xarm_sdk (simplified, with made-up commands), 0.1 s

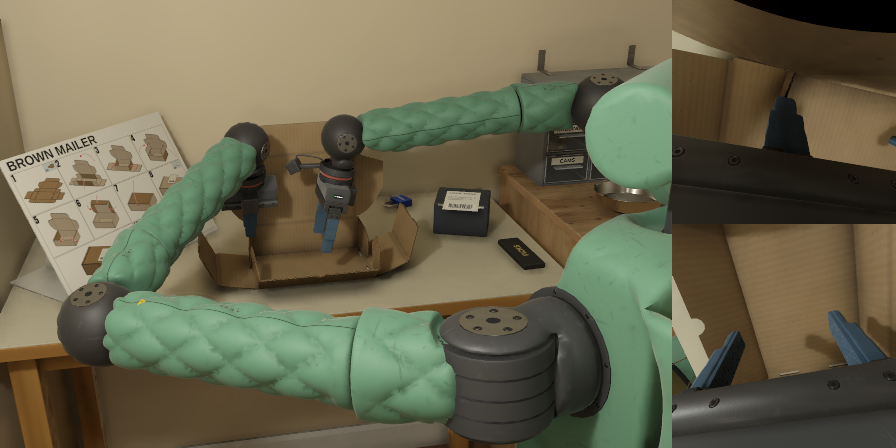R 780 153 78, 6 22 -97, 97 -25 0, 89. L 874 274 81, 30 -7 -95, -26 -97 0, 0. Camera -534 713 698, 84 -38 -38, -42 -91 -2
right.set_servo_cartesian([779.8, 153.3, 77.7, -180.0, -12.8, 75.3])
right.set_gripper_position(691)
left.set_servo_cartesian([874.5, 274.1, 80.8, -179.8, -17.7, -15.0])
left.set_gripper_position(0)

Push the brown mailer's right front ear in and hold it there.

right.set_servo_cartesian([737.0, 125.6, 110.9, -180.3, -4.9, 75.3])
right.set_gripper_position(653)
left.set_servo_cartesian([875.6, 272.5, 69.9, -180.0, -17.7, -15.0])
left.set_gripper_position(12)
